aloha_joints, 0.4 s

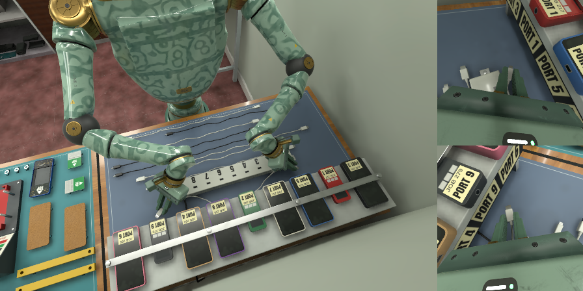R joints 63 19 -87 82 67 -122 -20, 531 -181 59, 39 -51 -76, -79 -61 0, 15. L joints 53 34 -76 89 56 -121 -24, 519 311 54, 36 61 -70, 86 -51 -1, 11. Torso joints 389. Base. Camera 755 -42 832, -45 13 -88, 29 96 -1
[0.923, 0.598, -1.323, 1.553, 0.985, -2.120, -0.425, 0.10, 1.097, 0.337, -1.524, 1.436, 1.176, -2.123, -0.345, 0.14, 0.389, 0.000, 0.000, 0.000]

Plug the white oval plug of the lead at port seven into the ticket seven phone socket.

[0.920, 0.592, -1.309, 1.578, 1.014, -2.176, -0.396, 0.00, 1.097, 0.337, -1.524, 1.437, 1.176, -2.123, -0.344, 0.00, 0.389, 0.000, 0.000, 0.000]
